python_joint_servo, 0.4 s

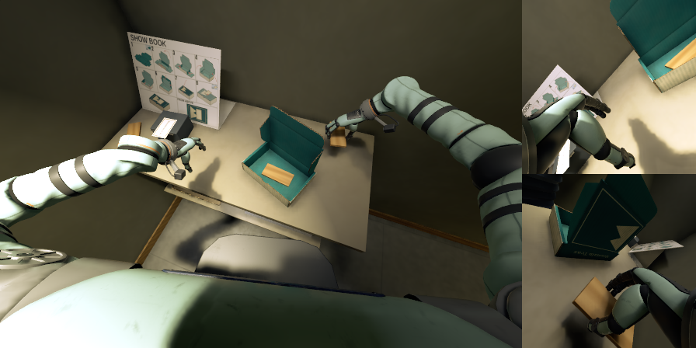R joints 63 51 -61 62 136 -78 -53, 560 -233 101, 0 0 -100, 7 100 0, 50, tips 13 6 104, 18 69 105, 3 69 105. L joints 18 73 -32 134 52 -69 70, 404 249 127, 8 -2 -100, -96 26 -9, 73, tips 13 4 104, 18 -82 105, 3 -82 106. Torso joints 274. Base. Head 6 56. Camera 110 0 603, 47 6 -88, 10 -100 -1
right.servo_j([1.105, 0.884, -1.060, 1.086, 2.373, -1.355, -0.918])
right.gripper.move(0.050)
right.move_thumb(0.013, 0.006, 0.104)
right.move_index(0.018, 0.069, 0.105)
right.move_middle(0.003, 0.069, 0.105)
left.servo_j([0.321, 1.265, -0.563, 2.338, 0.907, -1.197, 1.221])
left.gripper.move(0.073)
left.move_thumb(0.013, 0.004, 0.104)
left.move_index(0.018, -0.082, 0.105)
left.move_middle(0.003, -0.082, 0.106)
torso.move(0.274)
base.move(0.000, 0.000, 0.000)
head.move(0.096, 0.982)

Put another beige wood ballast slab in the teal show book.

right.servo_j([1.106, 0.877, -1.059, 1.068, 2.378, -1.362, -0.926])
right.gripper.move(0.035)
right.move_thumb(0.014, 0.024, 0.102)
right.move_index(0.017, 0.057, 0.104)
right.move_middle(0.003, 0.063, 0.104)
left.servo_j([0.331, 1.258, -0.569, 2.332, 0.911, -1.204, 1.221])
left.move_middle(0.003, -0.082, 0.105)
base.move(0.006, 0.094, -0.212)
